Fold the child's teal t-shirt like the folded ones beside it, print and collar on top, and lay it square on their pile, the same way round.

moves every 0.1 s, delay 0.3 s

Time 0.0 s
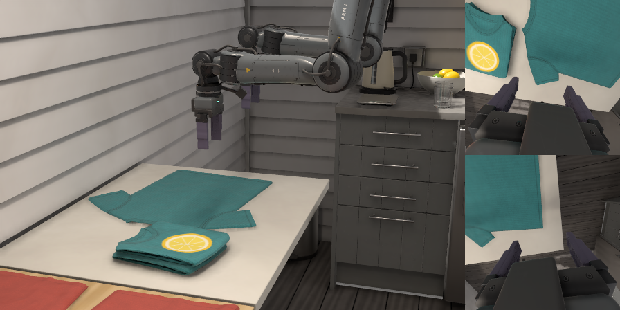C516 R516602757500600500531500595094e602555732 L486611665500600500531500595094e563555617

hold
B505499500
B518497500
B534494501
B545492501
B547492501
B540493500
B527495500
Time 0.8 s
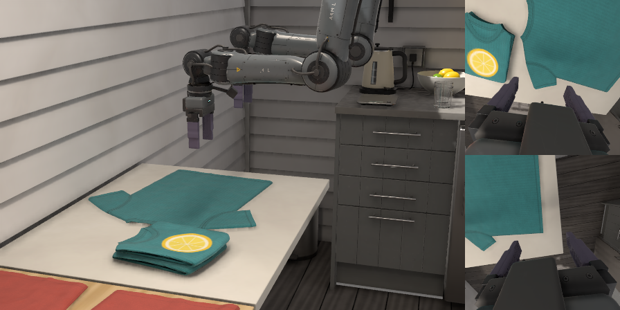C516 R504602763500600500531500595094e591555738 L474611671500600500531500595094e552555623

B511498500
hold
B499501500
B501500500
B503499500
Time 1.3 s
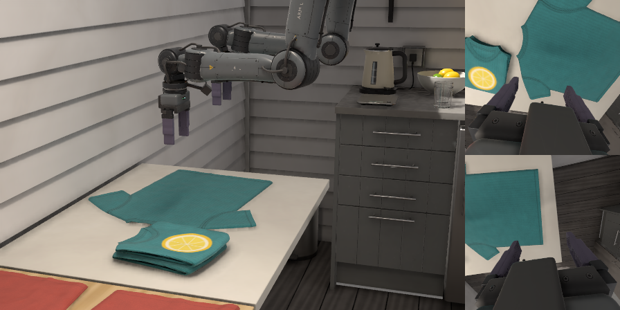C516 R493602769500600500530500595094e580555744 L463611677500600500531500595094e540555629

B504499500
B506499500
B507499500
B507499500
B507499500
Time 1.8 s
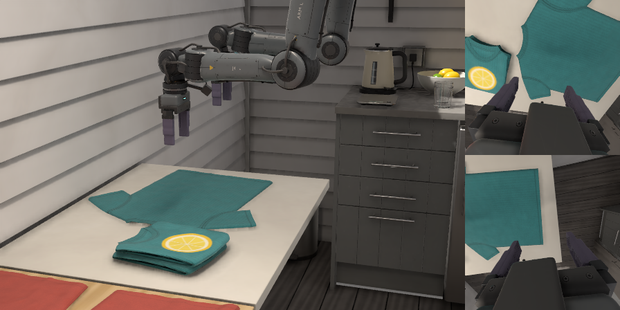C516 R492602769500600500530500595094e578555744 L462611677500600500531500595094e539555630

B508499501
B508498501
B509498500
B509498500
B510499500
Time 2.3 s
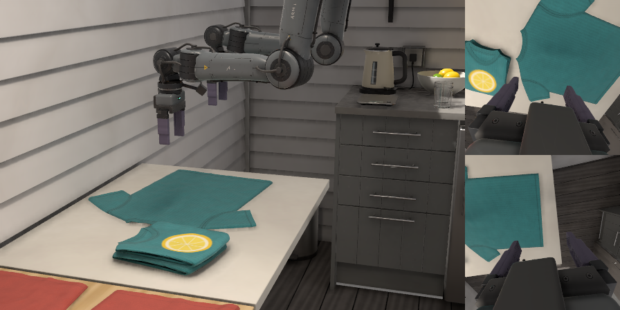C516 R487602771500600500530500595094e574555746 L458611679500600500531500595094e536555632

B510499500
B510498500
B510498500
B511498500
B511498500
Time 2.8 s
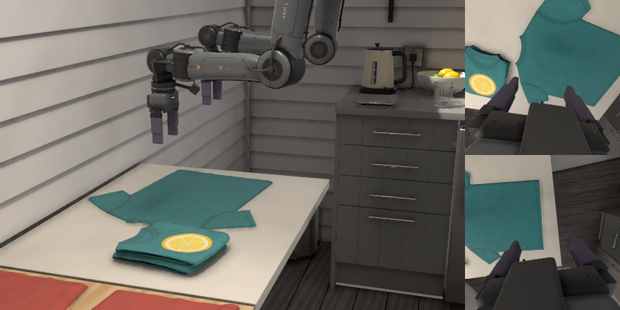C516 R483602773500600500530500595094e569555749 L453611681500600500531500595094e531555634

B510498500
B510498500
B510499500
B510499500
B509498501
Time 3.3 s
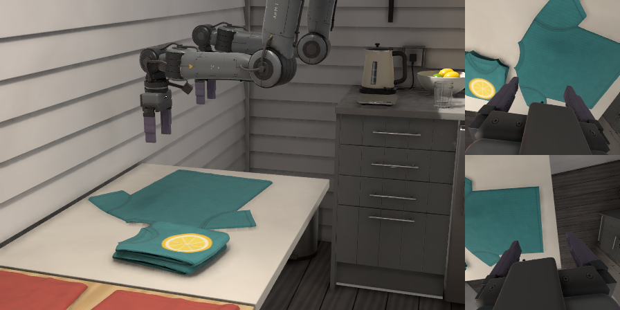C516 R478602776500600500530500595094e564555751 L448611684500600500531500595094e525555637

B509498501
B508499500
B507499500
B507499500
B506499500
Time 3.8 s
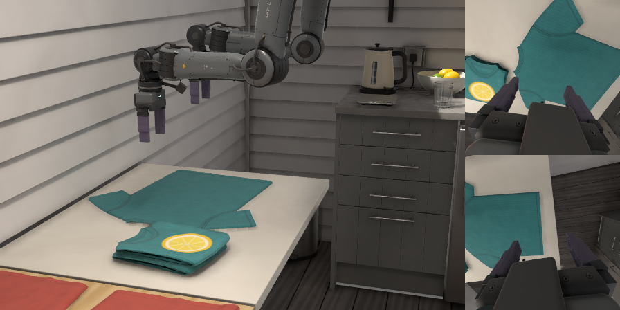C516 R473602778500600500530500595094e560555754 L443611686500600500531500595094e521555639

B505499500
B505499500
B504499500
B503499500
hold
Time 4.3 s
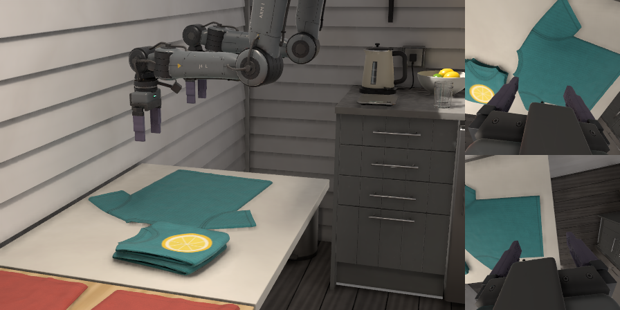C516 R470602780500600500530500595094e557555755 L441611688500600500531500595094e518555641

hold
hold
hold
hold
hold
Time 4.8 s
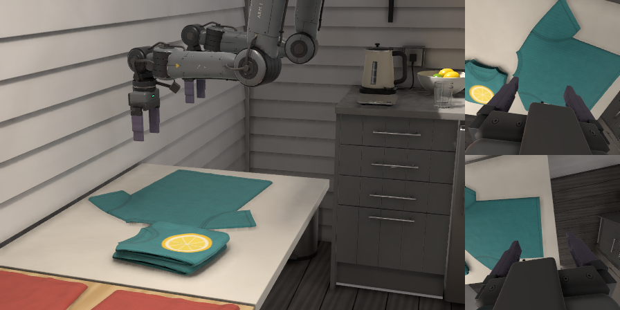C516 R469602780500600500530500595094e556555756 L440611688500600500531500595094e517555641

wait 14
R500502500 L500502500
R500507500e500507500 L500507500e500507500
R500514500e500515500 L500514500e500515500
R500520500e500520500 L500520500e500520500
R500525500e500521500 L500525500e500521500
R500525500e500521500 L500525500e500521500
R500523500e500521500 L500522500e500521500
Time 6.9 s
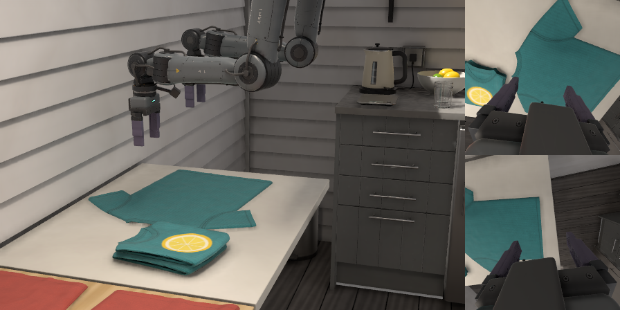C516 R469608780500600500530500595094e556560756 L440617688500600500531500595094e517560641

R500520500e500521500 L500520500e500521500
R500521500e500521500 L500521500e500521500
R500520500e500520500 L500520500e500520500
R500519500e500520500 L500519500e500520500
R500519500e500520500 L500519500e500520500
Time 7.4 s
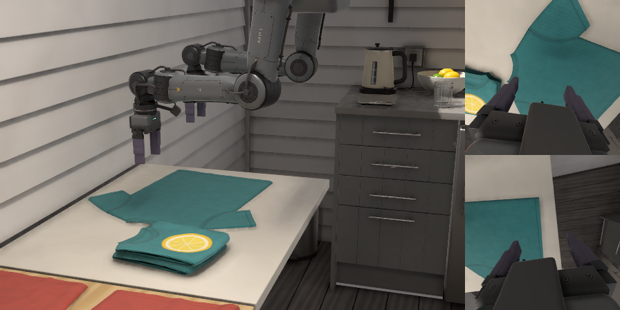C516 R469621780500600500530500595094e556572756 L440630688500600500531500595094e517572641

R500519500e500520500 L500519500e500520500
R500516500e500520500 L500516500e500520500
R500510500e500517500 L500510500e500517500
hold
hold
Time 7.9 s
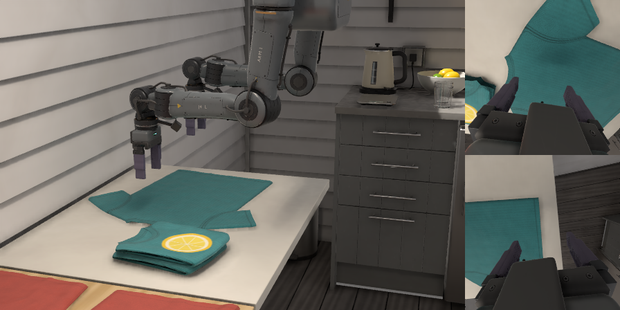C516 R469631780500600500530500595094e556583756 L440640688500600500531500595094e517583641

hold
hold
hold
R496501499500501500461 L492499505500501500461
R492501499 L484498510500501501500
R488501499500502500500 L477496514501502502500
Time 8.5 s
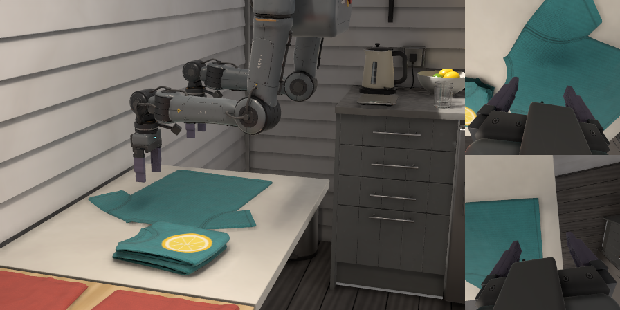C516 R469632780500600500530500595094e556585756 L440641688500600500531500595094e517585641

R487502499500503500500 L476496516
R486502498500503500500 L473495518501502501500
R484501498500502500500 L470494519501503502500
R483501498500502500500 L469494520501503502500
R484502498500503500500 L469495520501503502500
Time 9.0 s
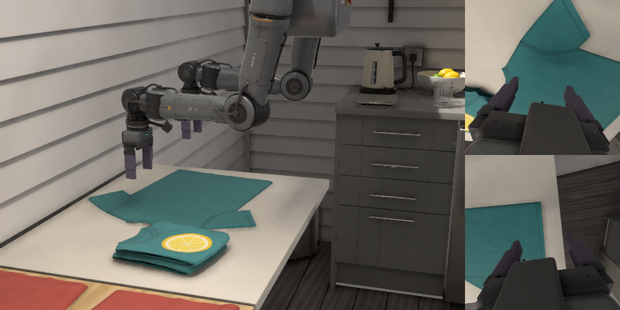C516 R464633780500600500534500594075e551584757 L430639695498600501533500594094e506582648

R484502498500503501500 L469495520501503502500
R484502498500503500500 L470495519501503502500
R485502497500503500500 L472495518501503502500
R487501498500503500500 L475495517501502502500
R490501499 L479496514501502502500
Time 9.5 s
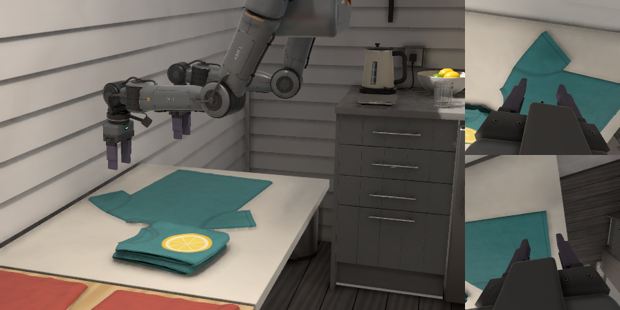C516 R455633779500600500538500592055e542583758 L413636705495600502539500592055e491574657

R491501499500501500500 L483497512
R495501499 L490498507500501501500
hold
hold
hold
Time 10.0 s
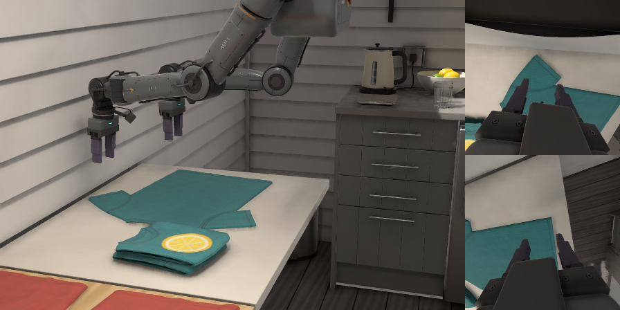C516 R449634778500600500542500591055e537581759 L401634713493600504542500591055e481566664

L499500500
R500502500 L499502500
R500508500e500507500 L500507500e500507500
R500515500e500516500 L501515500e501516500
R500521500e500521500 L501522500e500521500
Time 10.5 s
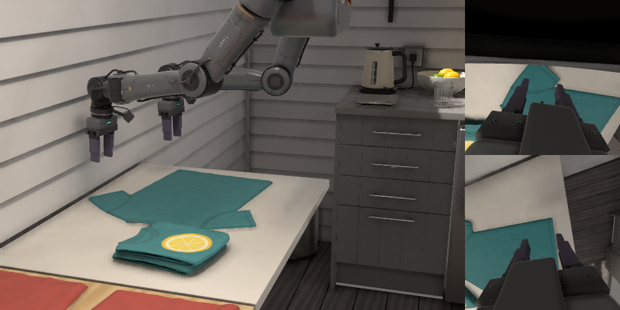C516 R449634778500600500542500591055e537581759 L400634713492600504542500591055e481565664

R500526500e500521499 L500526500e499520501
R500524500e500521499 L499523500e499520500
R500521500e501521500 L500521500e500520500
R500520500e500520500 L500521500e500520500
R500519500e500520500 L500520500e500520500
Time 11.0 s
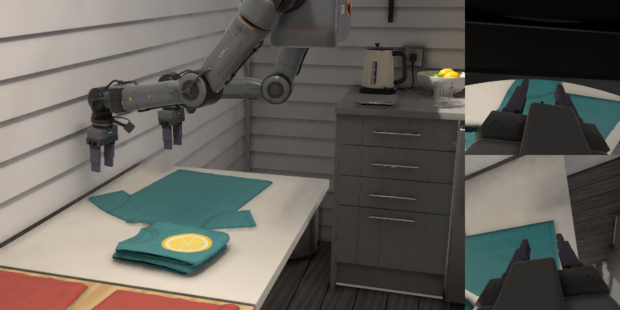C516 R449645778501600500542500591055e537591759 L400645713492600504542500591055e480575664

R500519500e500520500 L500519500e500520500
R500520500e500520500 L500520500e500521500
R500518500e500520500 L500518500e501521499
R500512500e500519501 L500512500e501521499
L500505500
